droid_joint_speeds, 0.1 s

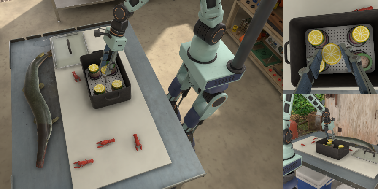R joints -18 15 -35 123 39 29 -56, 510 -63 163, 38 7 -92, 18 -98 -1, 46. Torso joints 429. Base. Camera 609 697 957, -21 -56 -81, -94 33 1

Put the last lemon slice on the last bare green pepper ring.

[0.37, -0.01, -0.21, 0.11, 0.35, 0.11, -0.73, 0.67, 0.002, 0.000, 0.000, 0.00]
